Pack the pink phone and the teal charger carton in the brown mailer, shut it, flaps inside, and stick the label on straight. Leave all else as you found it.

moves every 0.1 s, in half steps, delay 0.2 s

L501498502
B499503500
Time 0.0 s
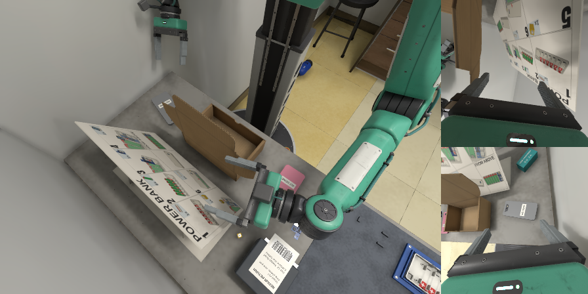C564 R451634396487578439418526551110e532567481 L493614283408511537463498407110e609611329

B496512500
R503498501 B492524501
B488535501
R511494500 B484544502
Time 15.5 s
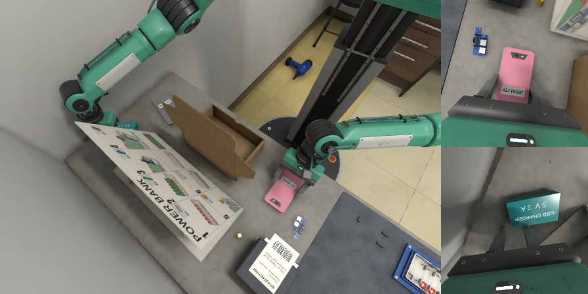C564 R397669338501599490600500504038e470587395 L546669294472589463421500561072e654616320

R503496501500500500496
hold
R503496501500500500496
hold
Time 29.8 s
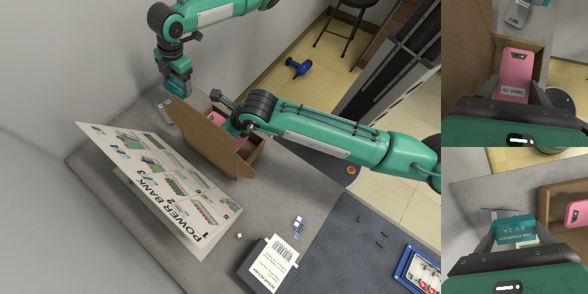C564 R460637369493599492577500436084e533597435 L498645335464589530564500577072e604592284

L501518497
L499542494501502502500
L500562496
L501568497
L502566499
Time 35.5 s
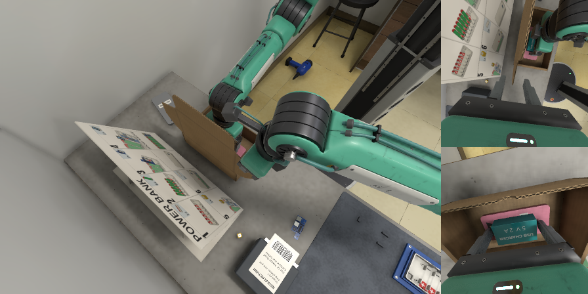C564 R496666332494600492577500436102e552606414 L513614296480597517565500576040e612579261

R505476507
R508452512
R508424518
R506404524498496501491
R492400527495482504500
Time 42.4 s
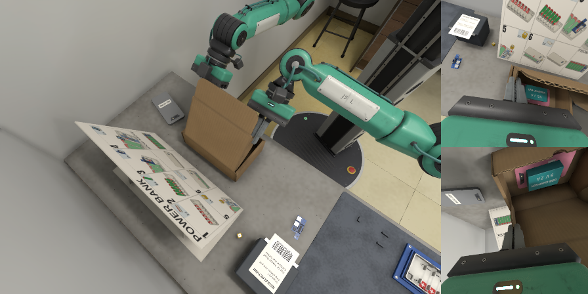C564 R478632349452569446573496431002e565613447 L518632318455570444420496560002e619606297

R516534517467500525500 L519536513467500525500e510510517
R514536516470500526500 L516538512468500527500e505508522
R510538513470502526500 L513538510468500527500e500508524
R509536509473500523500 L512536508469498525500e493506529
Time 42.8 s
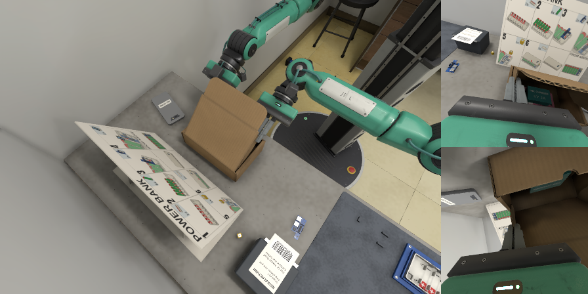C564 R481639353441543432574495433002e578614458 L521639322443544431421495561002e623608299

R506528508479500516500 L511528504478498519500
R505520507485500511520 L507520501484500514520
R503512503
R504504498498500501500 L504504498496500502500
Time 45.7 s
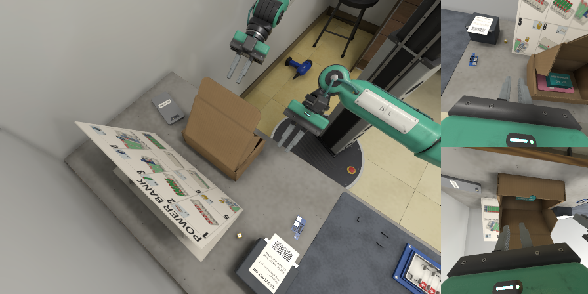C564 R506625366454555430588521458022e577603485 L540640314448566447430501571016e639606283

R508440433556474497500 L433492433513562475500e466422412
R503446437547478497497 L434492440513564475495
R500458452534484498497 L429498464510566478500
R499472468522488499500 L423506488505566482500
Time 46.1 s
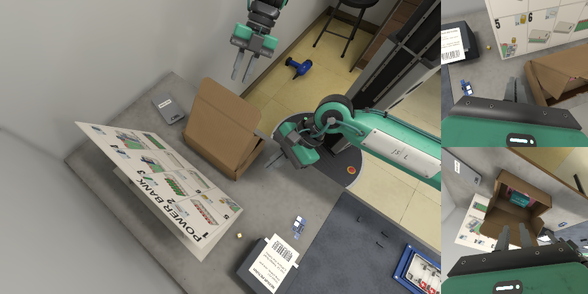C564 R509612353467582453594531489022e548602462 L526639299448583479467504594002e634591262

R501486487 L416514518501568487500
R500494500502498499500 L413520536499568487500
L415522544498568490500
R501498502 L415524544499564492500
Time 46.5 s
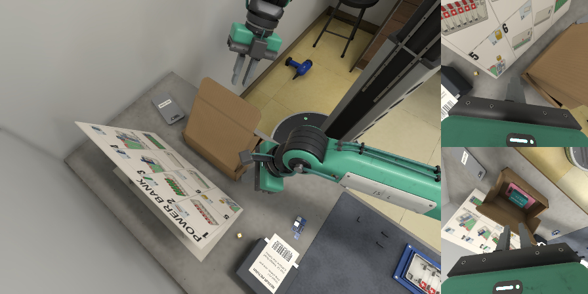C564 R508606345471590466595531503019e537599446 L509641294456590506516501599000e619579256

L417534550498550495500
L421544555498532496500
L440542548499516498500
R503498501 L462530537
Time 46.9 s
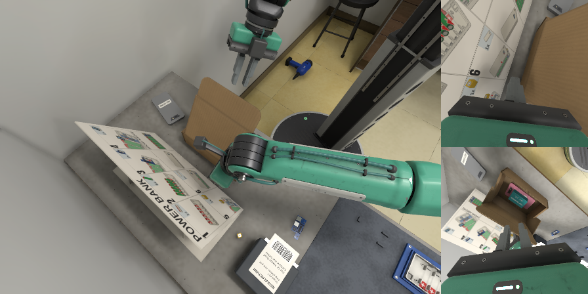C564 R508606345472590466595531504019e537599446 L490647304468592522557500582000e596574269

L484516518
L500504504498500501500
hold
hold
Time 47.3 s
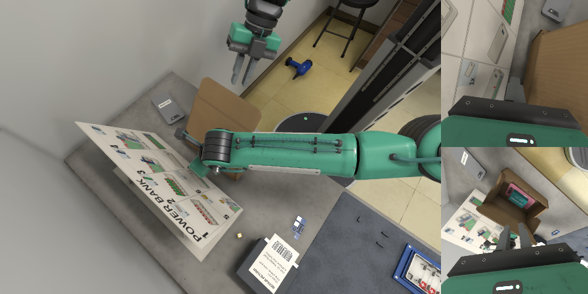C564 R508606346472590466595531503019e537599446 L480654312471593524563499578000e584574284

hold
hold
L503498503
R503500501
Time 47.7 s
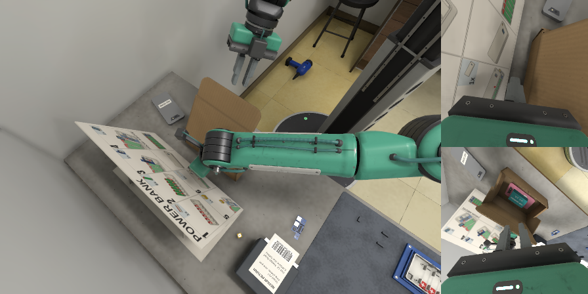C564 R508606345472590466595531503019e537599446 L480654311471593524563500577000e584574284

hold
hold
hold
R489494490502500499500 L503500503
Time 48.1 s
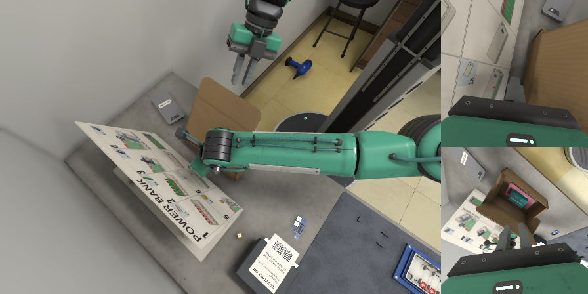C564 R508606346472590466595531503019e537599446 L480654312471593524563500577000e584574284

R473490479 L507504506
R466492473502500499500 L507508506
R472502477 L507506506
R490512493498500501500 L510502507
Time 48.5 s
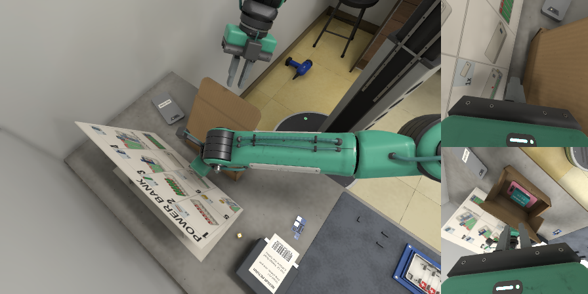C564 R504605343473590467595530504019e535598443 L481655312471593524563500578000e584575285

R509520509493500505500 L510498509
R520524520489500509500 L510496509
R523526523489500509500 L511496510
R521526523489500509500 L510498509
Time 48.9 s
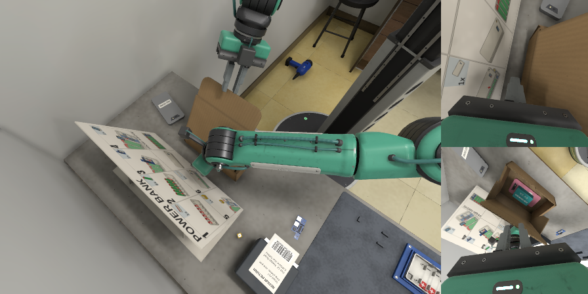C564 R502608342471589464595532503019e535598443 L482656314471593524563500577000e585576284

R520526520489500509500 L510500507
R519528518490500511500 L509500505
R519530518490500511500 L507498506
R516532517489500509500
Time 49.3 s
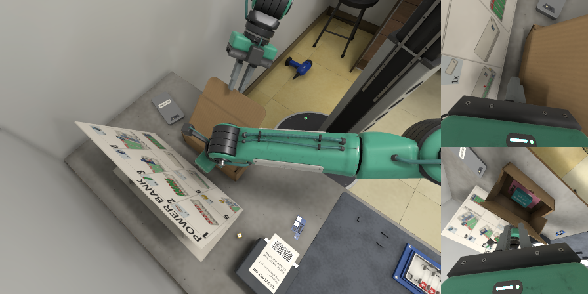C564 R507614347465583457592539500019e542601454 L484656316471593524563500578000e587577284

R514534516489500509500 L503498501
R511536510489502509500
R508540508491502509500
R503542503494500507500
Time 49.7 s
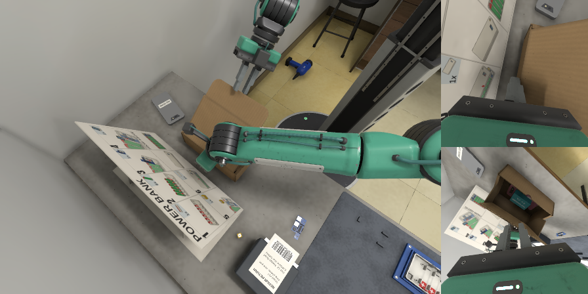C564 R510620351459577450589545497019e549602465 L484656316471593524563500578000e587577283

R498546496496500506500
R493546490494502507500
R490546487492502508500
R489542485492500508500
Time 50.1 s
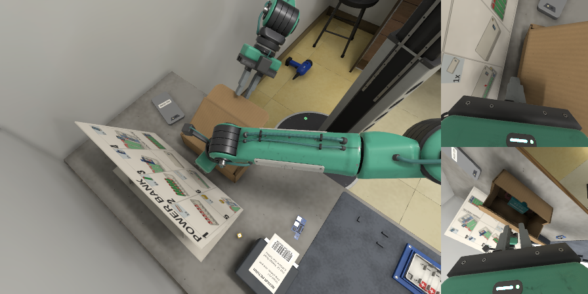C564 R511628352456573447587548494020e555603470 L484656315470593523563501578000e587577283

R489536485492500508500
R486532484497502503500
R486530484503502497500
R490522487509500491500
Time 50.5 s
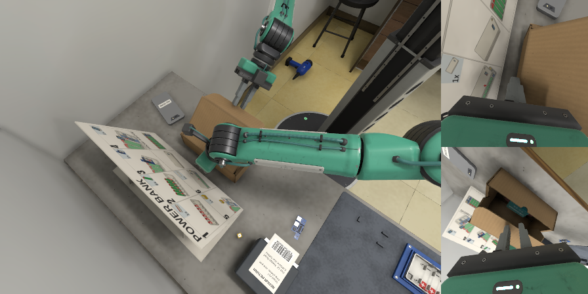C564 R509637349453568444585552492019e559605470 L484656315471593523563501578000e587577283

R494512492511500491500
R498506496508500494500
hold
hold
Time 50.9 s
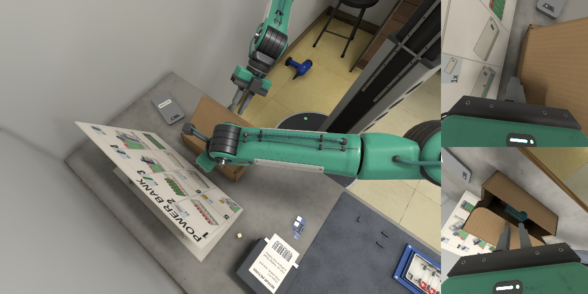C564 R507641347457574448588548494019e557605466 L484656316471593523563500578000e587577283

R499508498505500496500
R498518496511500491500
R498524496513500490500
R498528496511498491500
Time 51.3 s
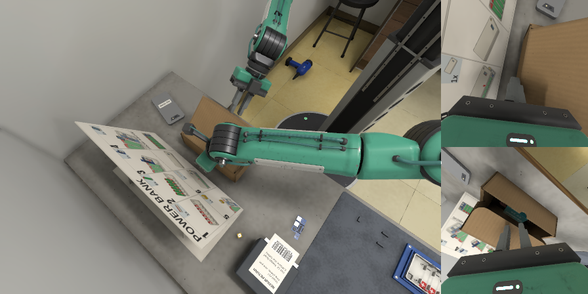C564 R507642347458576450589546496019e556605464 L484656316471593523563500578000e587577283

R503530501508498492500
R503530503505500496500
R507528506
R507524506 L504496505
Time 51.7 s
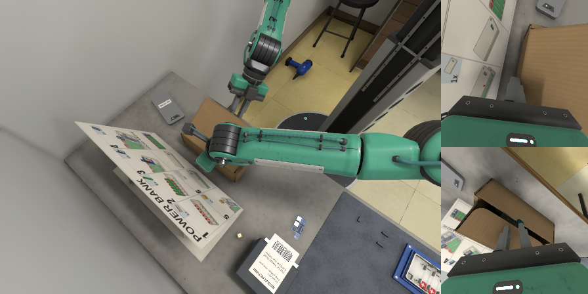C564 R507648347463581455591541500019e553605461 L484656316471593523563500578000e587577283

R504516505 L502480504e495488493
L502458504
L503434507503498503500
R503498501 L512426517505492507500
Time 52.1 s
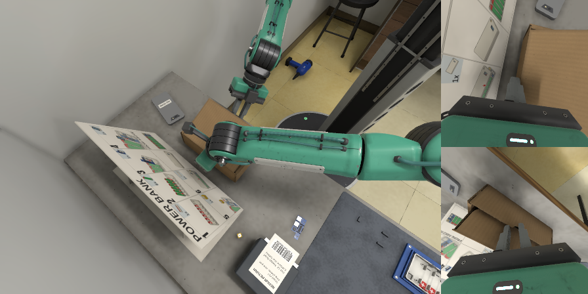C564 R507652348463582456591541499019e555606462 L484654316471593523563500577000e587576282

R508492512 L528438538508486514500
R509484525499498498497 L542456556513480518500
R495478533499490494500 L550466568513478520500
R472472534500482489490 L551472571513480520500
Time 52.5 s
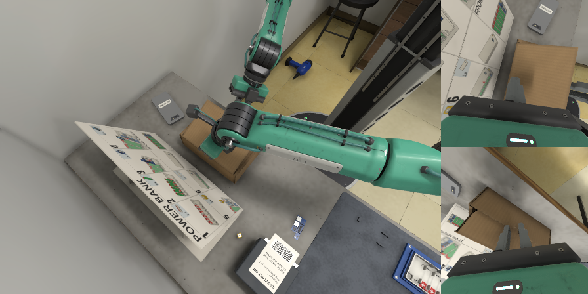C564 R508652350464582456592540500019e555605463 L488640322463589525557501582000e592574274

R449468538501472482500 L550494568510488513500
R435464540501466478500 L543518558505494507500
R425462533499462474500 L530532539e513522514
R426464520499460472492e422446487 L521538523
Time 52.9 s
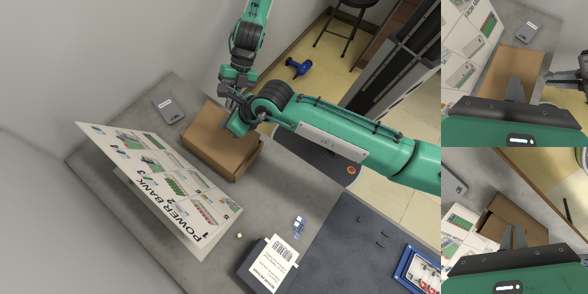C564 R501646357479585451594531515008e545597471 L498637336449582526547500588000e603583271

R432468489499460472500 L514540511
R438476460499460474500 L513542510
R447484440498462477500 L511538504
R456490434499466478500 L507534501
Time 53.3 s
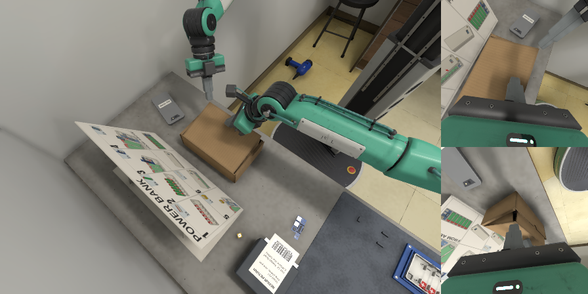C564 R485639359511586450590513542000e528586469 L501645341449582526546500589000e606587274

R469492446500476485500 L506526499
R480494465500484491500 L504516500
R492498486500492496500 L504492500
L507466497497500499510
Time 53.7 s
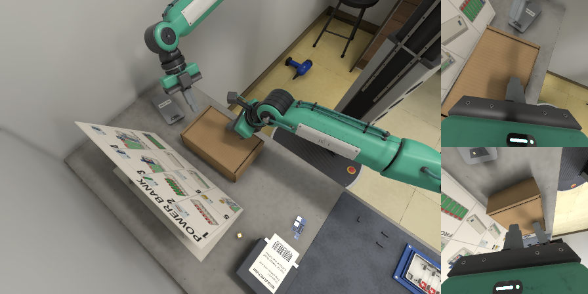C564 R475638346534582454580501560000e517582445 L502651342449582527546500589000e607590277

R504498500 L519456470488500503507
L538464437479500507500
L549478413474500510500
L554488404472500510510e553480442
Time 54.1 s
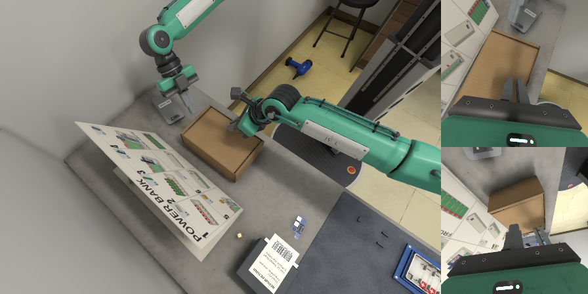C564 R475637345536582455578500562000e516581440 L505646337448582522546506589004e609588274

R502498499 L555492401470500511500
L555492401469500509514
L557494402469500509500
L556492403468500512505
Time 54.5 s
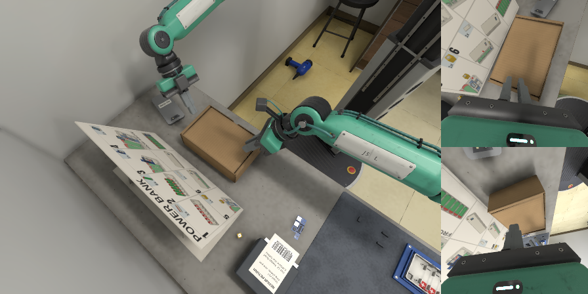C564 R475637345536582455578500562000e516581440 L516643317441581504545528585019e621585261

L556492403468500512500
L556490403469500509504e562472462
L555490401469500509500e561470464
L555490401467500510505e565472469
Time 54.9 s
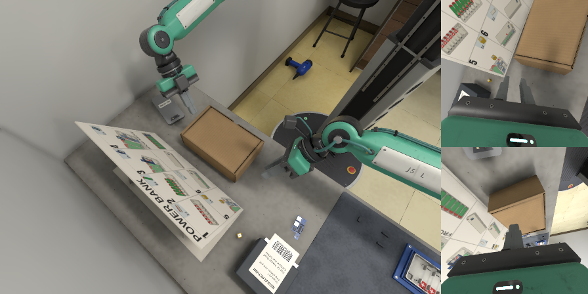C564 R475637345536582455578500562000e516581440 L528642296435575486542550576028e636581252

L556492405468500512500e566474475
L555490406468500512505e565472478
L555492406467500510500e562474481
L552494409467498510500e556480488
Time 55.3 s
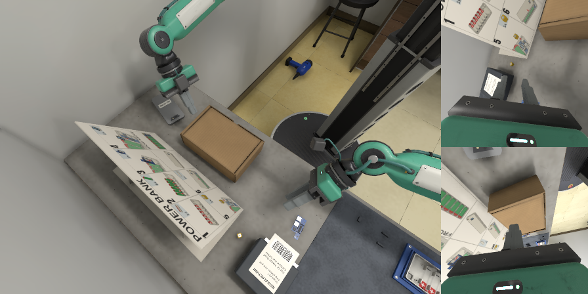C564 R475637345536582455578500562000e516581440 L540640275430564470537570561038e651574245

L540514428464498514500e537502503
L524530450464500514500e516524517
L509536476471500508500e499534522
L501528493479500507503e489530520
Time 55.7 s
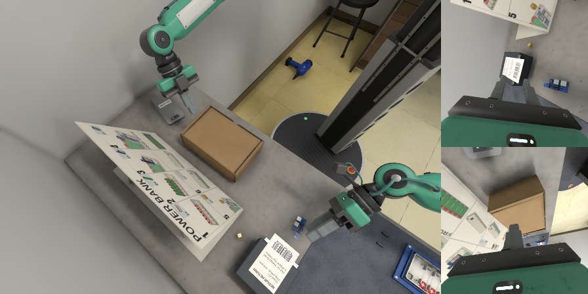C564 R475637345536582455578500562000e516581440 L549642257425549455530586542038e663571243

L499516503e490518513
L501502502496500502500
hold
hold
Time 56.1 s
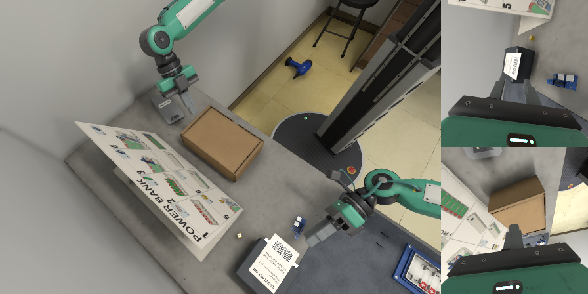C564 R475637345536582455578500562000e516581440 L549647255423539450527591531041e663576247

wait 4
L501498502
hold
hold
L486506493
L472514486
L466514482
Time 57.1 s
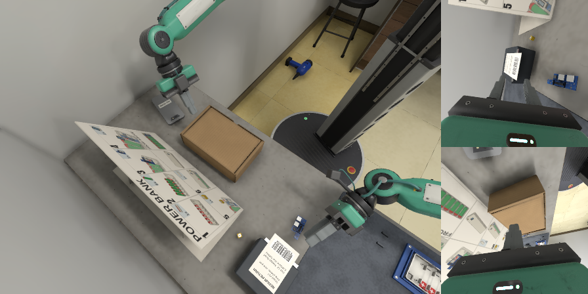C564 R475637345536582455578500562000e516581440 L549647255423539450527591531041e663576247

L468508481500498500500
L472504482
L477500484
L487496490
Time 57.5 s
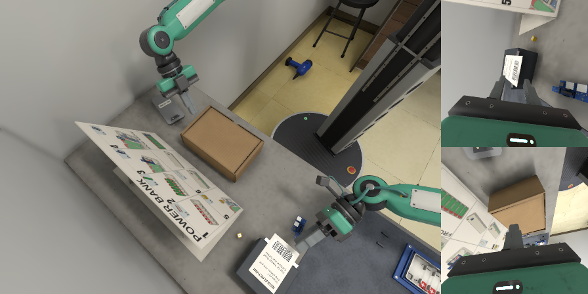C564 R475638345536582455578500562000e516581440 L543650251423539449526591531041e658579248

L495496498
hold
L503498501500500500460
L503498501
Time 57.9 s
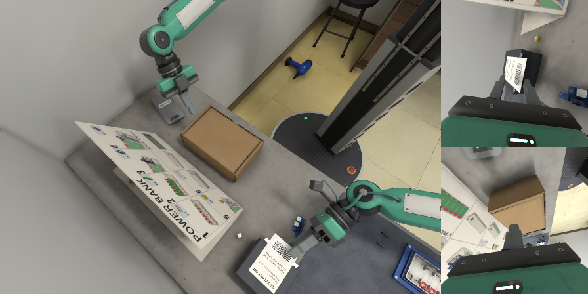C564 R475637345536582455578500562000e516581440 L539650249424539449526591531041e655579248

hold
hold
hold
hold
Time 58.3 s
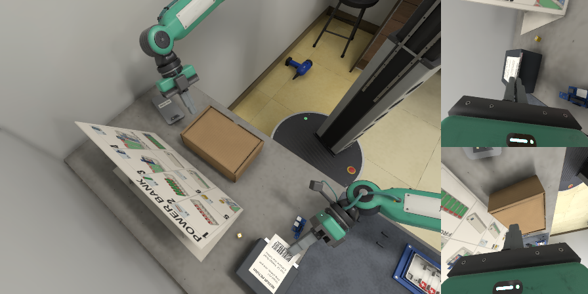C564 R475637345536582455578500562000e516581440 L539650249424539449527591531000e655579248

L501480502
L501460502
L502448504e502474479
L504444505
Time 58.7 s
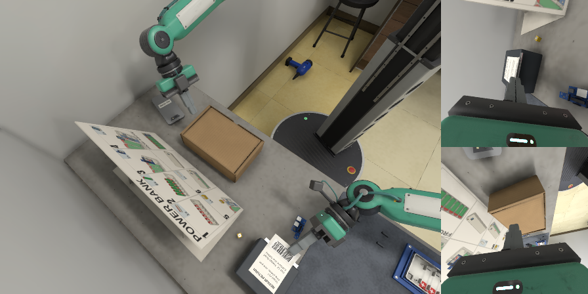C564 R475637345536582455578500562000e516581440 L539649249424539449527591531000e656579248

L503438503
L506436508
L505434517
L500438530
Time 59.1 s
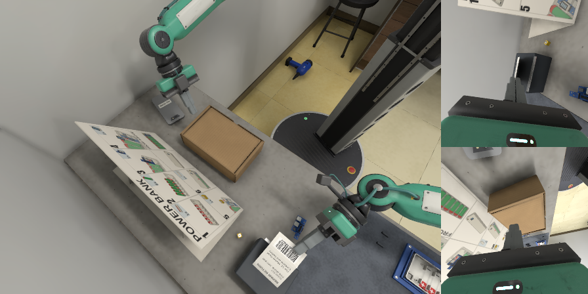C564 R475637345536582455578500562000e516581440 L539637249424540449527591531000e658573244

L485458555498500501500
L469482579e450532520
L459498595496498502500e434548534
L455504601497498503500e428554545
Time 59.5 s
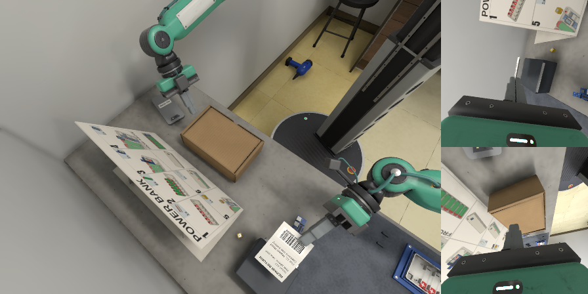C564 R475637345536582455578500562000e516581440 L539625256423539449526591531000e658571242

L456508603
L458508602497500503500
L458506602
L456506603498498501500e427544567
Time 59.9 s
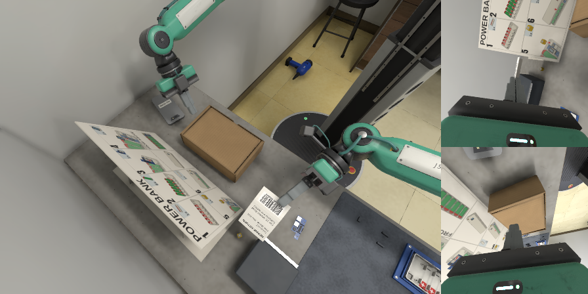C564 R475637345536582455578500562000e516581440 L529626276423537448525592529000e644582251

L455508601498498501500e424538571
L455508601497498503500e430536575
L459508599e435532579
L460506598498500501500e437526580
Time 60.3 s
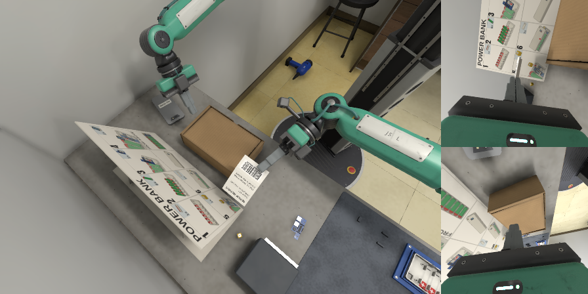C564 R475637345536582455578500562000e516581440 L519628298424535446523593528000e629592265

L465508588498500501500e445520573
L470508575e455514566
L475508566e461510559
L477510563
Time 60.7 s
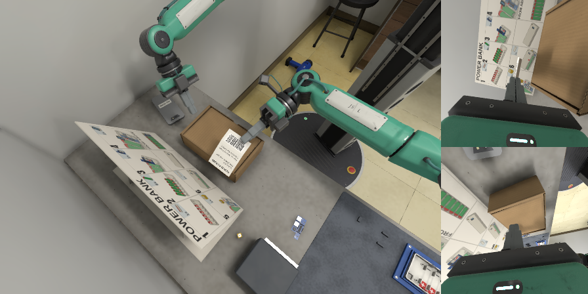C564 R475638345536582455578500562000e516581440 L510630319424533445522594526000e616598282

L480508555
L483504545
L492502526
L500500509
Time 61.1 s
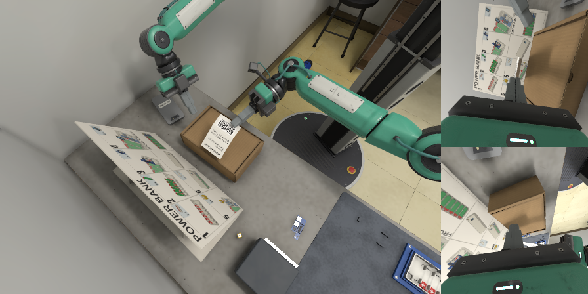C564 R475638345536582455578500562000e516581440 L504632332424533445522594526000e608600294

hold
hold
hold
hold
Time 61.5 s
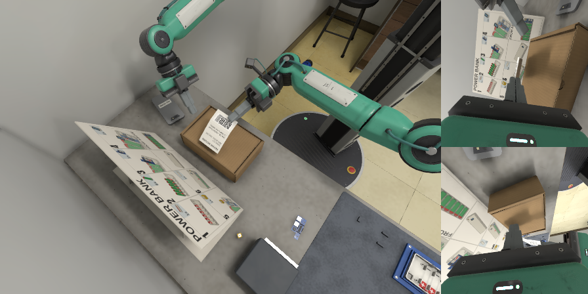C564 R475637345536582455578500562000e516581440 L503632336423533445522594526000e607600298

L503498497
hold
hold
L504498498
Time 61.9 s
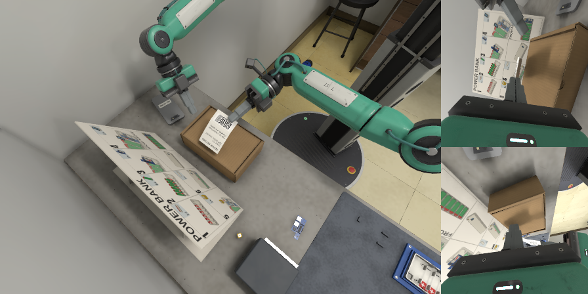C564 R475637345536582455578500562000e516581440 L503633335423533445522594526000e607600297

hold
L504500500
L505512502
L508526503
L510532507
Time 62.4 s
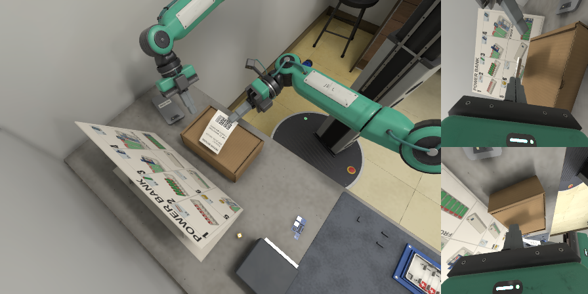C564 R475637345536582455578500562000e516581440 L503633335423533445522594526000e607600297

R505498498 L510530509
R513502485 L510530509
R522506471 L510528509e499502512
R529508457 L510526507
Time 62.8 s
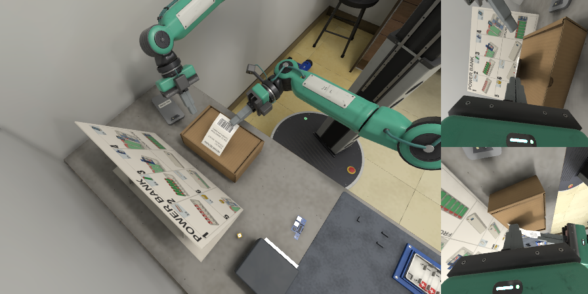C564 R475638345536582455578500562000e516581440 L504640337423533445522594526000e608602300

R535510450 L509524505
R537510446 L508524503
R537510446 L506520504
R536512447
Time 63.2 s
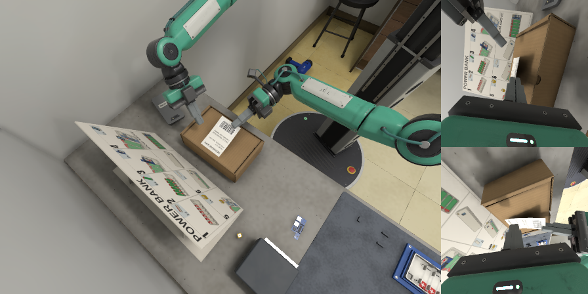C564 R481640336536582455578500562000e518583435 L506646338424533445522594526000e609603302

R535514450 L503502503
R531518462
R524524474
R514526487
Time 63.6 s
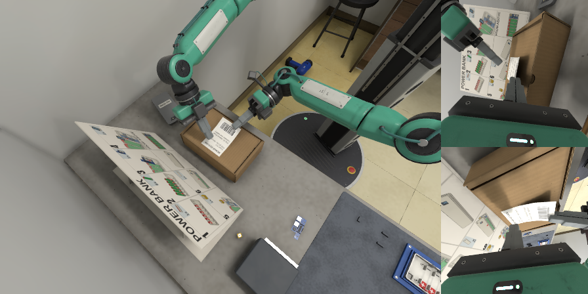C564 R488643325536582455578500562000e520585427 L506648339424533445522594526000e609603304

R508524494
R504522498
R504518500 L503498501500500500510
R503510501 L503498501500500500509
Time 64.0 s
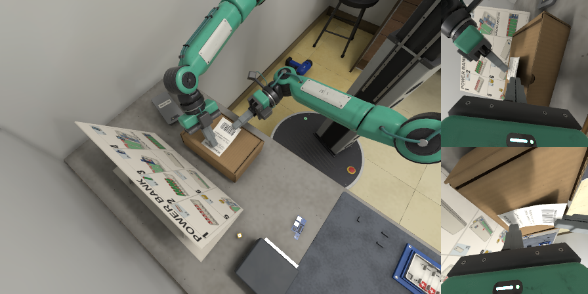C564 R491649322536582455578500562000e522587423 L506648339424533445522594526000e609603304

hold
hold
hold
L501498497
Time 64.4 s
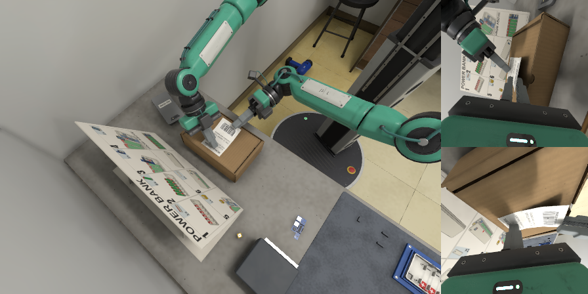C564 R491651322536581455578500562000e523587422 L506648339424533445522594526009e609603304

hold
hold
hold
L518492512
L535484524
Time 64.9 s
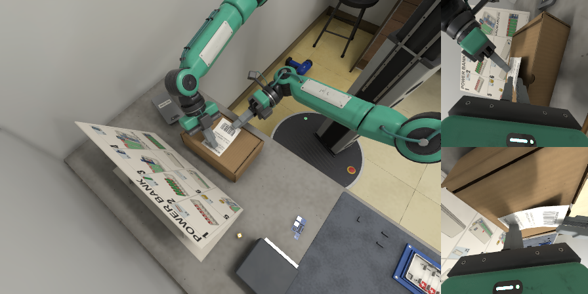C564 R491651322536581455578500562000e523587422 L506648339424533445522594526009e609603304

L549476531
R503502503 L555470530500500500503e519508494
R508488508 L560456528e520506487
R516474517 L564444520499500503525e523506483
